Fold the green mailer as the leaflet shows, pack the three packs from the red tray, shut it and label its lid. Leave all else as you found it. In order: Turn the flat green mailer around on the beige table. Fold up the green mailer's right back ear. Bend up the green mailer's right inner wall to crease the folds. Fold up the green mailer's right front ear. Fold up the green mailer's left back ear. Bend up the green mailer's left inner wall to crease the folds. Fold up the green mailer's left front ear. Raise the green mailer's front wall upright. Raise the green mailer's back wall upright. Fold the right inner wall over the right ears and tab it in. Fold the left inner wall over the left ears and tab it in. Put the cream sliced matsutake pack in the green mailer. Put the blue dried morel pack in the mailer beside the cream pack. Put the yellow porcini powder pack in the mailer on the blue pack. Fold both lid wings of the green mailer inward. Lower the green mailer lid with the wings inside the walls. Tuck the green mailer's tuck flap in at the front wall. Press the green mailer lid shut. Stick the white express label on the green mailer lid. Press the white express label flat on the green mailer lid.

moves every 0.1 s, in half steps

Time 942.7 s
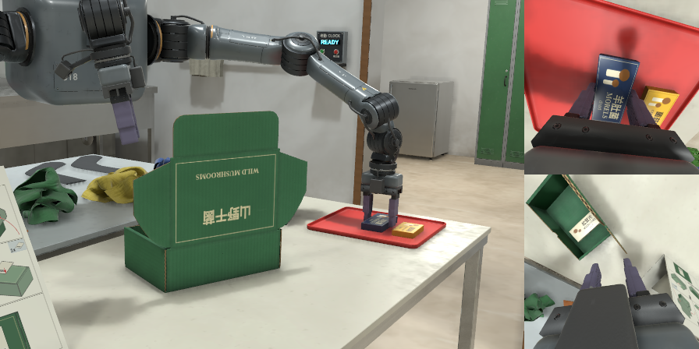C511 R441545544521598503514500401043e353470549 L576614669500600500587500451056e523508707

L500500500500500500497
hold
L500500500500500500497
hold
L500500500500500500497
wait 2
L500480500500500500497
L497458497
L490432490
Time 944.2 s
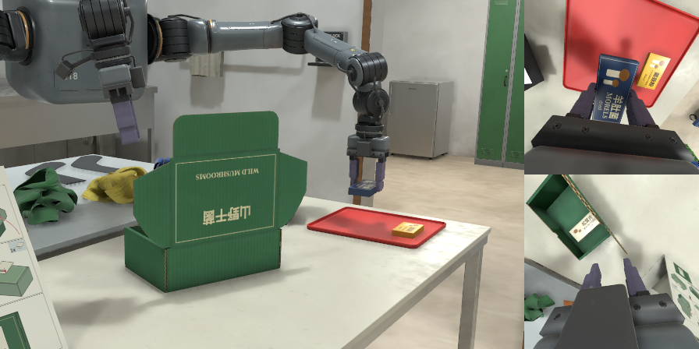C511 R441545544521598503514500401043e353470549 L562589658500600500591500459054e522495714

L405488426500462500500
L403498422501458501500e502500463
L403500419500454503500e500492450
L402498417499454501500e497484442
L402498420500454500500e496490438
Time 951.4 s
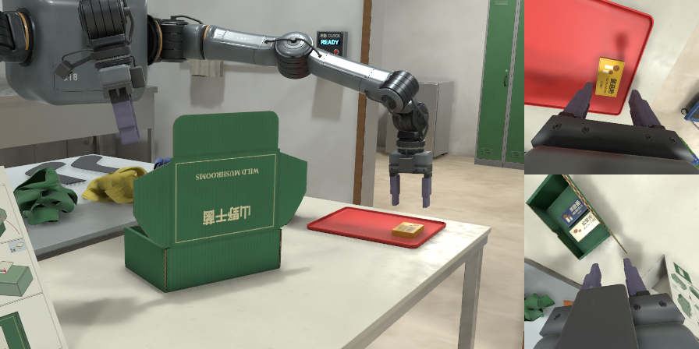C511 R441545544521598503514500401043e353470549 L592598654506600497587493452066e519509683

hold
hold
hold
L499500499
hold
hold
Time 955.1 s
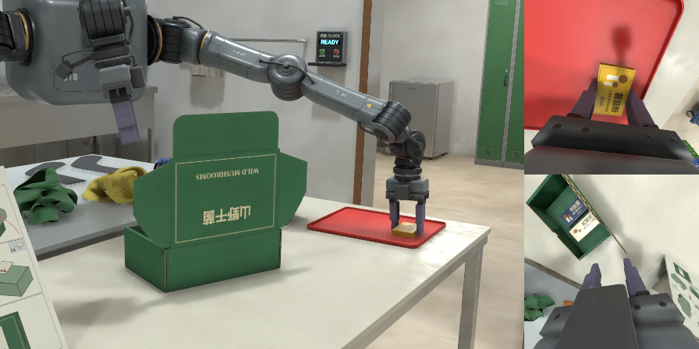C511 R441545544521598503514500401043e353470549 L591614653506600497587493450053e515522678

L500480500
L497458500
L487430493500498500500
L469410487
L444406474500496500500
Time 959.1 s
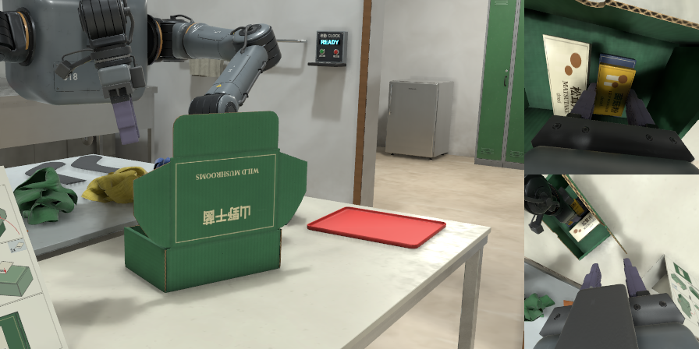C511 R441545544521598503514500401043e353470549 L479611585503600503581496559058e494504645

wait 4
L500500500
hold
hold
L500472500
L500442500
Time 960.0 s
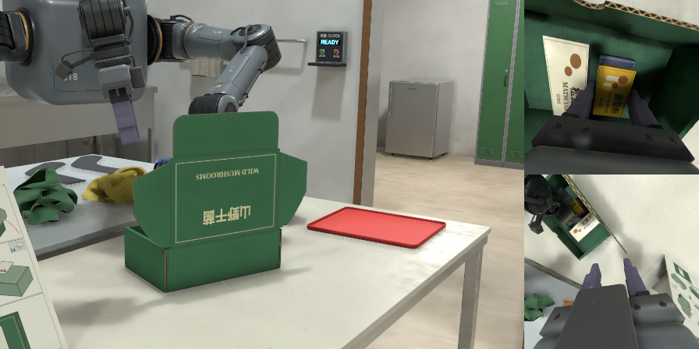C511 R441545544521598503514500401043e353470549 L478609585503600503581496559061e495504645

L501422499
L500416500e510446512
L500422500e506446511
L501434501500500500497
L507450510497504500500
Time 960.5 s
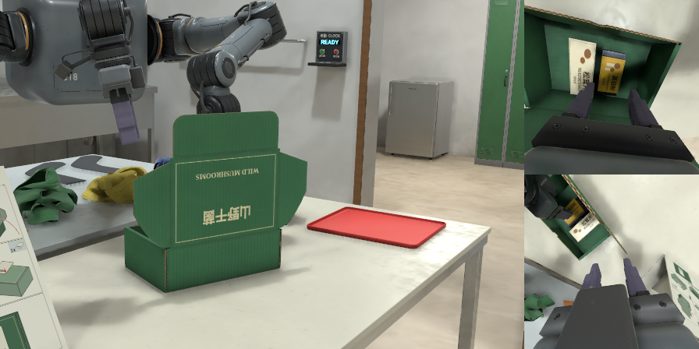C511 R441545544521598503514500401043e353470549 L479588585504600502581496559061e497490648

L515462522496508499500
L529454539490514496497
L539436554486520495497
L545424563486524495497e553448601
L547420564486524495497e545448609
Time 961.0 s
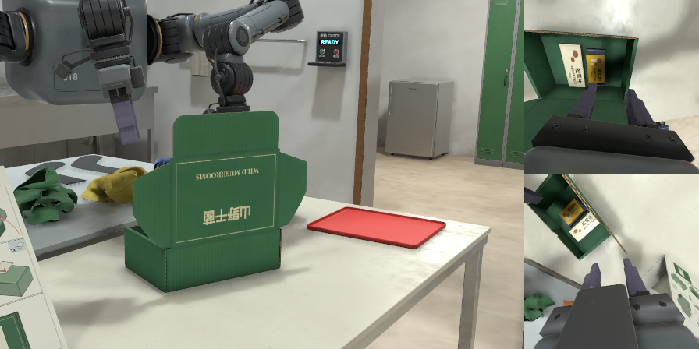C511 R441545544521598503514500401043e353470549 L487572597507599491589498546053e509480667

L547420561484524493497e539456618
L548424557486528495497e531468615
L550434537489540495497
R501500499500498500500 L553448512493552496497
R501504496500492500500 L555462483497566497497
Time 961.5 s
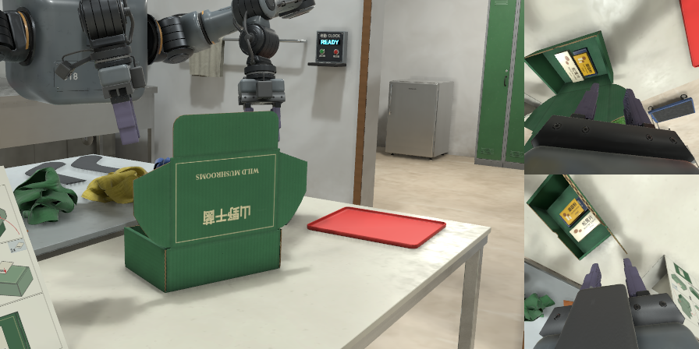C511 R441545544521598503514500401043e353470549 L501553609505597476599498513046e517472695

R504510493497484500500 L559474462500576497500e493488490
R507518487496470499500 L557484452503582497500
R511522483496460499500 L551492452503584494500
R511524483496456499500 L543510455501580496500
R511524483496458499500 L534522461501574496500
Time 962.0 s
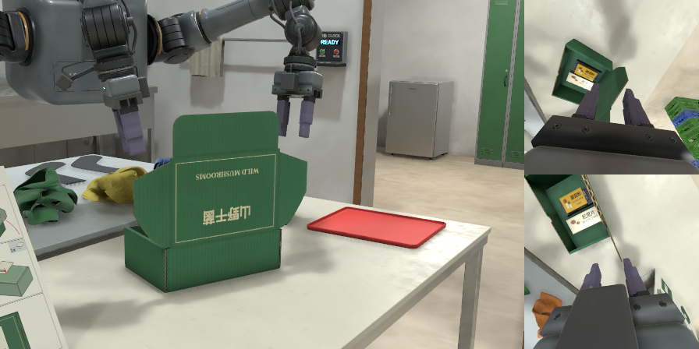C511 R443550541520598506543497410043e356472548 L515550597490597479581496441044e513470685

R508520486499468499500 L523522473501556496500e479496447
R505514491499478499500 L514516483500536497500
R501506499499488499500 L507510493500518500500
hold
R500500500
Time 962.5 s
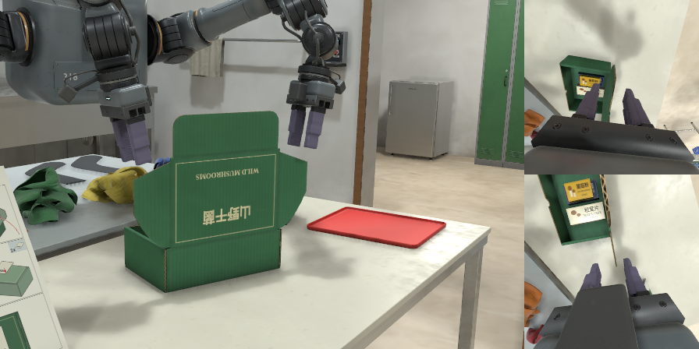C511 R444553539520598508559495419043e358473548 L519553593485598484559495419044e510470676

hold
hold
hold
R503516500500502500497 L496516499500498500497
R507534501500502500494e513510498 L493534496500496500494
R509548503 L493548493
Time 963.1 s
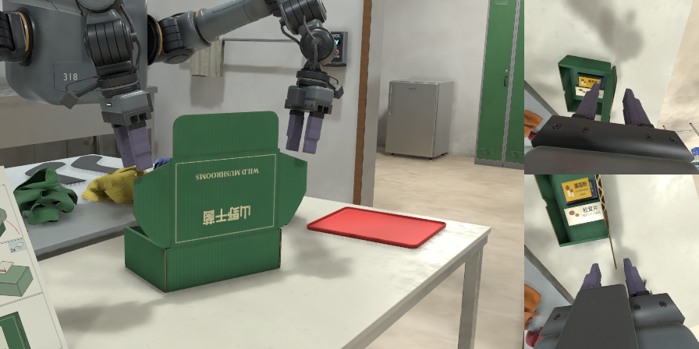C511 R445557539520598508558495419041e360474548 L518557592486598484560495420044e511472676

R510554504500500500494 L493554490
R510550504501500501494 L493550490
R509538503500500500494 L493538493500498500494
R504520501500500500494 L497520497
R500506500500500500494 L499506499500500500494
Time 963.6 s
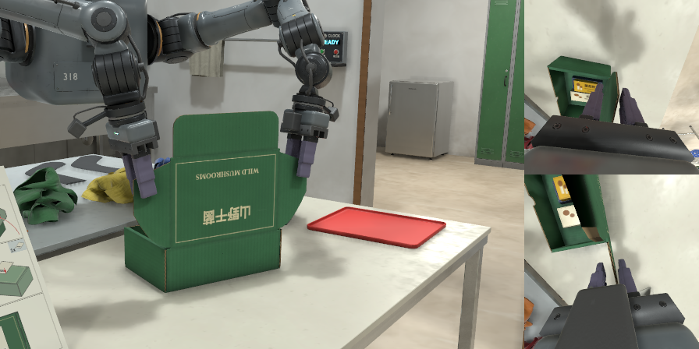C511 R447568540519598509558496419025e363480547 L517568591486598484561495421032e512478673

R500500500500500500494
R500500500500500500494 L500500500500500500494
R500500500500500500494
R500500500500500500494 L500500500500500500494
R500500500500500500495 L500500500
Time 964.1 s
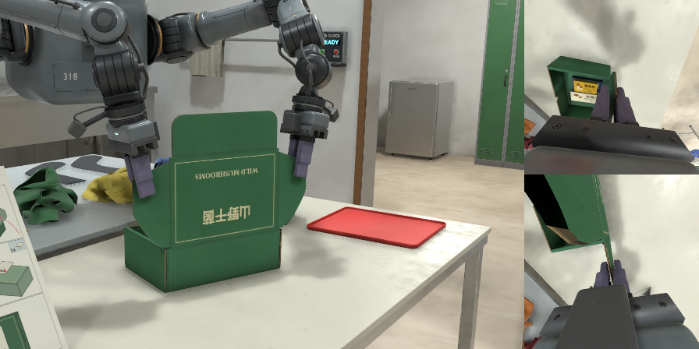C511 R447569540519598509558496419011e363480547 L517568590486598484561495421014e512478673

L500500500500500500495
R500500500500500500497
L500500500500500500497
hold
R499500501500502500500 L499500501500498500500
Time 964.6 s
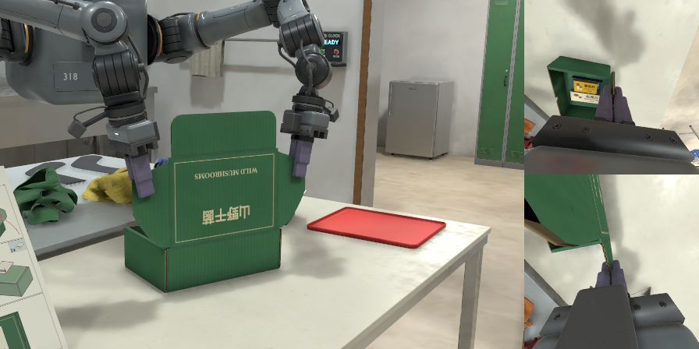C511 R447569540519598509558496419007e363480547 L517568590486598484561495421007e512478673

R497500506499514499500 L496500504500488500500
R495500511499528499500 L492500509500474500500
R493500519501544499500 L485502513499456501500
R492500523503556497500e480506495 L481502515499444501500e515506534
R494502527503562497500e484504496 L476502513497438503500e512506528
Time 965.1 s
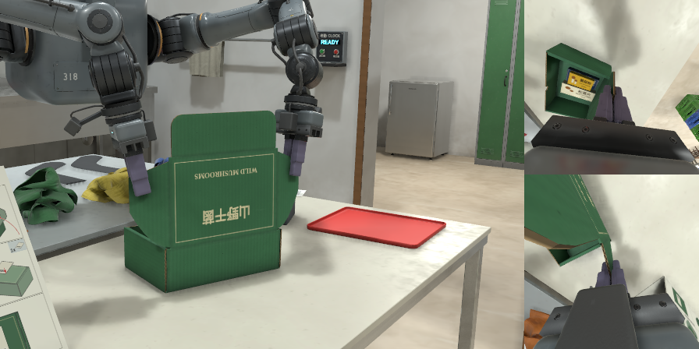C511 R445569543522597502530496405007e358482546 L514569593491597479582495443007e515480679

R498500528503564497500 L475502512497436503500e510508524
R501500528501564499500 L473502508499438504500
R503500528501564499500 L473502505499438504500
R506502528503564497500 L473502502499436501500
R511502527503562497500 L473502499500438503500
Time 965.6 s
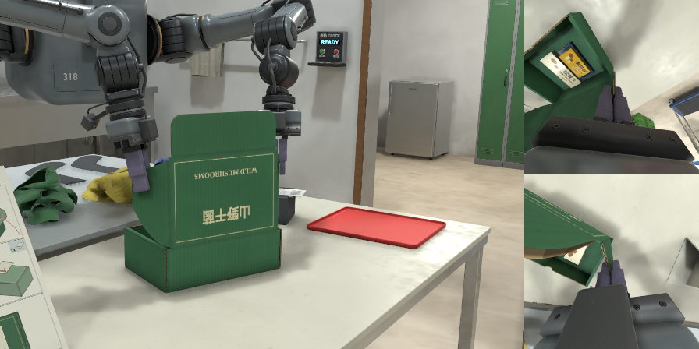C511 R445569551523597490469497405007e360484546 L507569595503597475600497501007e517482683

R513500524501562499500e541496509 L473500494499438504500e491500475
R516500524501560499500e547494512 L474500492499440501500e488498469
R515500519501550499500e540498510 L480500492499452501500e488498472
R510500512501534499500 L484502493500466503521
R506500506501518499500 L491500497499482501500
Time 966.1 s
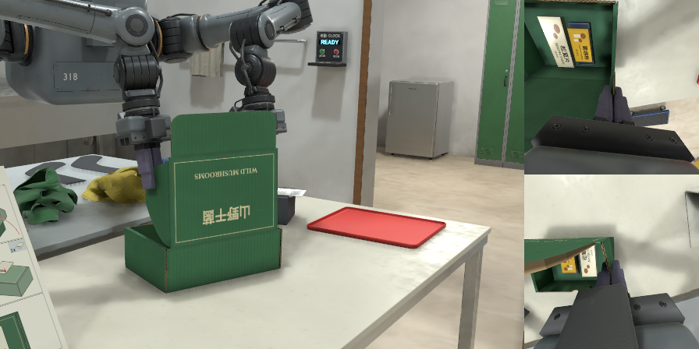C511 R449569556517597481427499431007e370484548 L501569594513597478588499548007e514482676

R503500503
hold
hold
hold
L500498500501504501504
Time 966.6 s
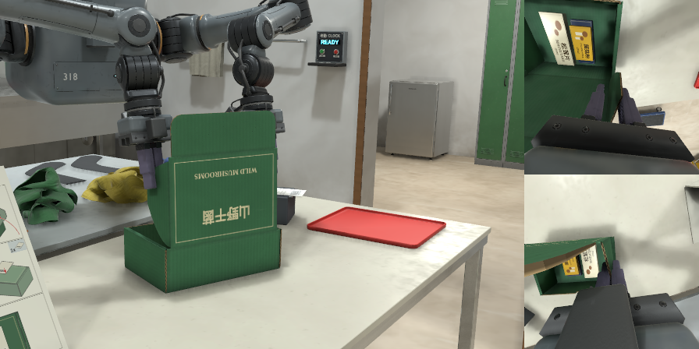C511 R449569556517597481426499433007e371484548 L501569594513597478587500550028e514482676

L507482507501520499500
L516462512501538499506
L523448516500556500500
L529446516499568499506
L533462504492572500500e510486548
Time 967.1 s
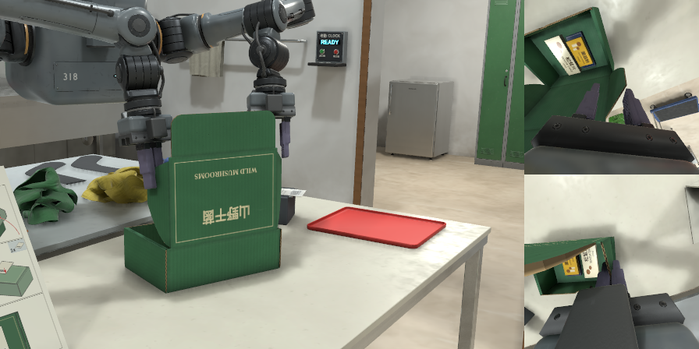C511 R449569556517597481426499433007e371484548 L504560597506597475598499518044e516478686

L537480488486572503507
L538488481485572505500
L538492481485572505507
L539492482483574506500
L538490484483572506500e492494473
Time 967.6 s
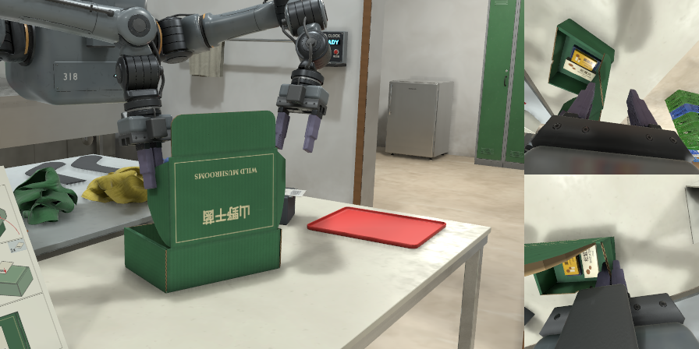C511 R449569556517597481426499433007e371484548 L514555593481592467587500451058e518479690

L531490485485560505500e488490463
L525496488487546502500e488494463
L517524491489526506500
L505546491489508512503
L497556494489502514500
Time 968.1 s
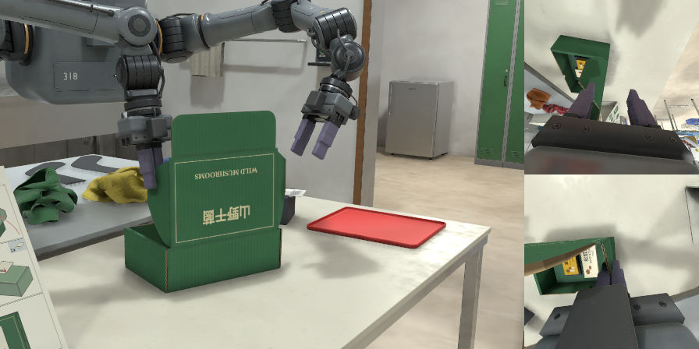C511 R449569556516597481426499433007e371484548 L522557590462586467559495419058e517482683

L487548496488500516500
L463532504486500520500
L441514507484502523500
L435506499479502527500
L439502489478502532500
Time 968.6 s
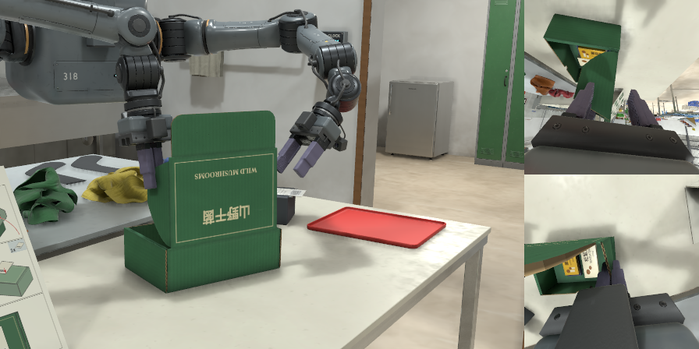C511 R449569556517597481426499433007e371484548 L512566590446572457558495419061e521496692

L444500474478500532500
L450498460477500530493
L458500454477502530500
L466500451478502529500
L474500458478500529500
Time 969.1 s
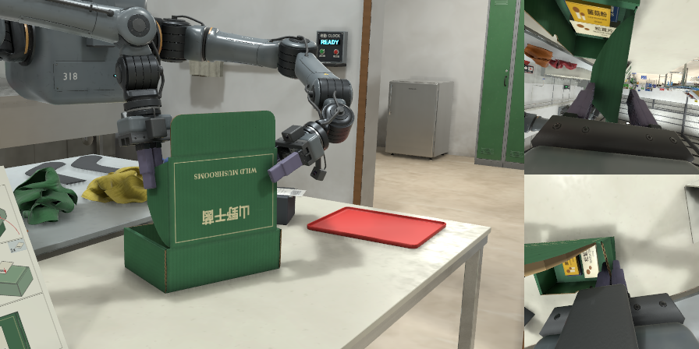C511 R449569556516597481426499433007e370484548 L497566579426540445558495419054e520512690

L478500471479500527494
L488500486489500517500
L497500494496500507494
hold
L500500500500498500494
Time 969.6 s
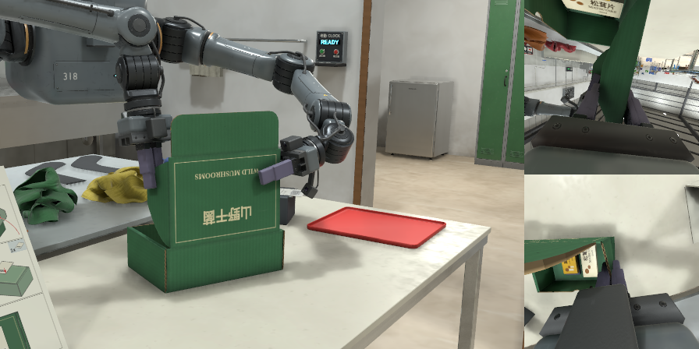C511 R449569556516597481426499433007e371484548 L495566575422524443558496419043e518520688

L500500500
L500500500501500499494
hold
L500500500500500500494
hold
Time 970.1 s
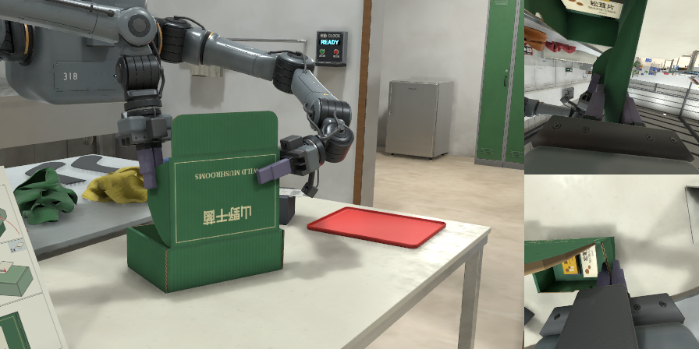C511 R449569556517597481426499433007e371484548 L495566575422524442558496419027e518520688

L500500500500498500494
hold
L500500500500500500494
hold
L499500499500500500494
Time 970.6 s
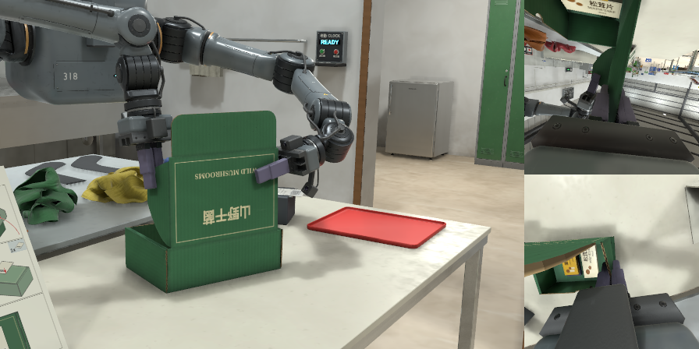C511 R449569556517597481426499433007e371484548 L495566575422524442558496419015e518520688

hold
hold
L501500499500498500496
L501500499500498500496
hold
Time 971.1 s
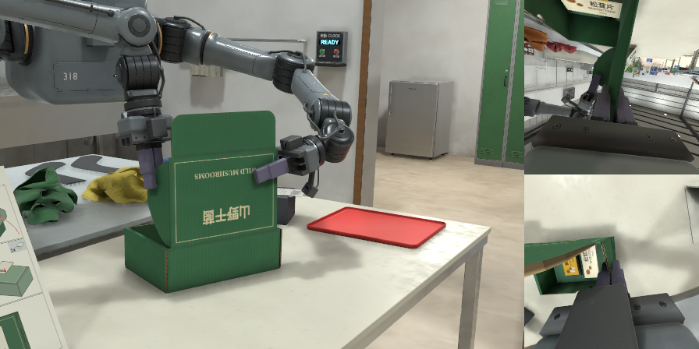C511 R449569556517597481426499433007e371484548 L494566576421524443558496418012e518520688

hold
R500500500500500500521
hold
hold
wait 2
L501500499500496500504
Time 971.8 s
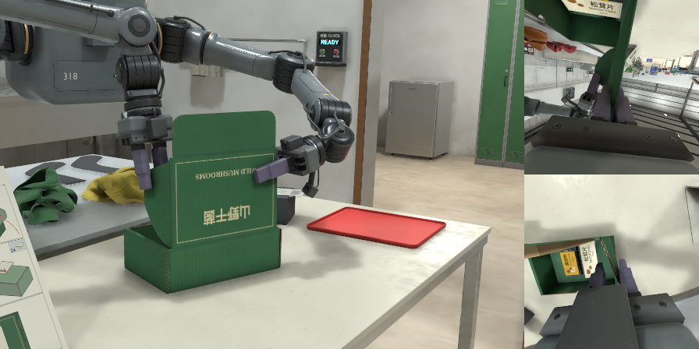C511 R449569556516597481426499433028e371484548 L495566576421524443558496419012e518520688

R496490496500490500504
R488472492499470501500 L499500499499498499500
R483454483499450501505e450460497 L499500499
R478444476500436500500e436448500
R482452469498430496507e432470496
